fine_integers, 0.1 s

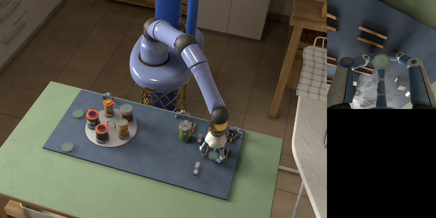R 493 423 25, 0 1 -100, 99 -16 0, 40, tips 0 -28 146, 25 15 146, -24 13 146. Base. Camera 1719 542 1537, -67 -20 -72, -31 95 3
49303,42331,2469,-23859,-20338,-33,4043,0,-2811,14626,2462,1487,14638,-2435,1336,14616,0,0,0

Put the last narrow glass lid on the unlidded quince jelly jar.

49313,42349,3635,-23864,-20337,-34,2543,0,-1834,14261,1166,677,14086,-1260,678,14147,2,-9,-1
